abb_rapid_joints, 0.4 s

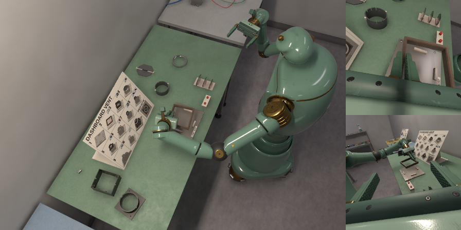R joints 35 19 10 141 -117 98 -41, 378 -115 300, 28 96 -7, 96 -27 3, 110. L joints 61 50 -32 64 -104 110 -112, 571 336 107, 13 -82 -55, -99 -16 0, 7. Torso joints 294. Base. Camera 204 979 1406, 24 -43 -87, -91 -42 -4
T_ROB_R: MoveAbsJ [35.0,19.5,9.9,141.3,-116.8,98.1,-41.2], vmax, fine, tool0;
T_ROB_R: g_MoveTo 110.0;
T_ROB_L: MoveAbsJ [60.8,50.0,-31.6,63.6,-103.6,110.3,-112.5], vmax, fine, tool0;
T_ROB_L: g_MoveTo 6.8;
Set_torso [293.9];
Set_base [0.0,0.0,0.0];

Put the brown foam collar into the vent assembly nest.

T_ROB_R: MoveAbsJ [35.0,19.4,9.9,141.3,-116.8,98.1,-41.2], vmax, fine, tool0;
T_ROB_L: MoveAbsJ [64.5,46.2,-39.6,53.2,-105.2,115.8,-127.3], vmax, fine, tool0;
T_ROB_L: g_MoveTo 0.0;
